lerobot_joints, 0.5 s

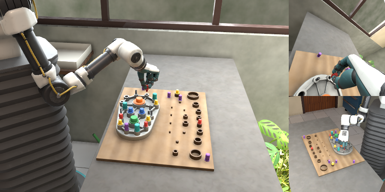R joints 8 5 109 15 -78 -14, 481 -218 98, 5 1 -100, 95 29 5, 3, tips 16 38 124, 24 56 125, 6 56 125, -10 41 57, -21 41 51. Torso joints 418. Base. Camera -124 -1140 687, 47 73 -50, 84 -54 0
{"j1.pos": 7.9, "j2.pos": 4.9, "j3.pos": 109.1, "j4.pos": 15.2, "j5.pos": -77.7, "j6.pos": -14.1, "grip.pos": 4, "thumb_x.pos": 15.6, "thumb_y.pos": 37.7, "thumb_z.pos": 124.1, "index_x.pos": 23.6, "index_y.pos": 56.2, "index_z.pos": 125.3, "middle_x.pos": 6.3, "middle_y.pos": 56.0, "middle_z.pos": 125.5, "ring_x.pos": -10.2, "ring_y.pos": 41.4, "ring_z.pos": 56.6, "little_x.pos": -21.5, "little_y.pos": 41.1, "little_z.pos": 51.2, "t1.pos": 418.4, "forward.pos": 0.0, "left.pos": 0.0, "turn_left.pos": 0.0}

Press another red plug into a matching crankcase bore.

{"j1.pos": 7.5, "j2.pos": 4.7, "j3.pos": 108.2, "j4.pos": 15.2, "j5.pos": -76.4, "j6.pos": -14.5, "grip.pos": 0, "thumb_x.pos": 16.5, "thumb_y.pos": 53.1, "thumb_z.pos": 118.2, "index_x.pos": 21.9, "index_y.pos": 48.2, "index_z.pos": 122.4, "middle_x.pos": 5.7, "middle_y.pos": 47.3, "middle_z.pos": 121.5, "ring_x.pos": -10.4, "ring_y.pos": 41.5, "ring_z.pos": 56.6, "little_x.pos": -21.3, "little_y.pos": 41.7, "little_z.pos": 50.5, "t1.pos": 418.4, "forward.pos": -0.1, "left.pos": -0.1, "turn_left.pos": 0.0}
